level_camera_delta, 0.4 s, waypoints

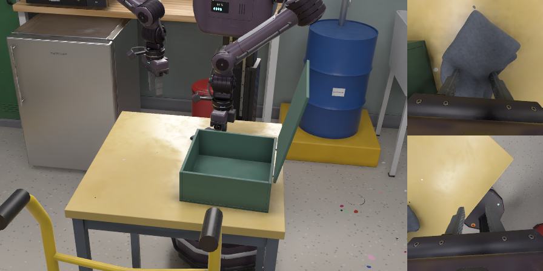R -152 751 1631, 1 100 -1, -56 1 83, 39. L 78 842 1442, 0 100 0, 29 0 96, 57. Base. Camera 862, 1 50 87, 100 -3 0

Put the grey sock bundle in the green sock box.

R501500500501501500500 L500503501500500500490 B500500500
